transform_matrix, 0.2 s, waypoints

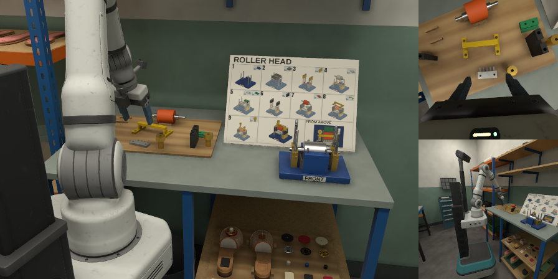R 494 203 103, 34 -1 -94, 0 -100 1, 79. Base. Camera -446 -480 547, 83 38 -41, 42 -91 1
matrix: 0.941 0.004 0.338 0.494 0.006 -1.000 -0.006 0.203 0.338 0.007 -0.941 0.103; gripper: 0.079
base: 0.000 0.000 0.000

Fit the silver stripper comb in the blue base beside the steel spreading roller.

matrix: 0.941 0.004 0.338 0.493 0.004 -1.000 -0.001 0.206 0.338 0.003 -0.941 0.091
